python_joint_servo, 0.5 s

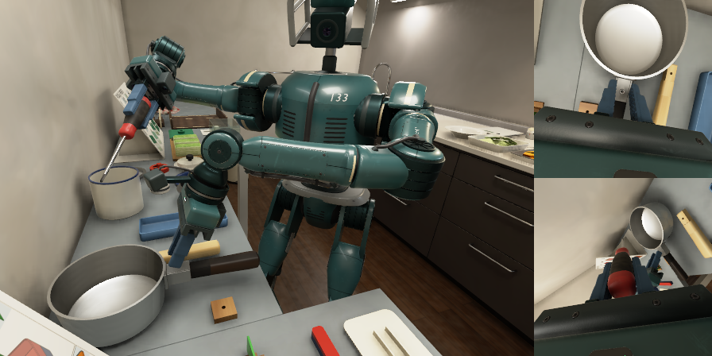R joints 99 79 -69 130 79 -64 -42, 464 -253 1150, 78 29 -55, -57 0 -82, 29. L joints 86 7 -83 74 -106 72 24, 563 -79 947, 31 -30 -90, -69 -73 0, 21. Torso joints 355. Base. Camera 859 244 1280, -82 -41 -40, -47 88 3
right.servo_j([1.730, 1.375, -1.211, 2.261, 1.379, -1.117, -0.739])
right.gripper.move(0.029)
left.servo_j([1.501, 0.125, -1.451, 1.290, -1.845, 1.249, 0.421])
left.gripper.move(0.021)
torso.move(0.355)
base.move(0.000, 0.000, 0.000)

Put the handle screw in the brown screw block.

right.gripper.move(0.001)
left.servo_j([1.479, 0.132, -1.465, 1.304, -1.864, 1.229, 0.432])
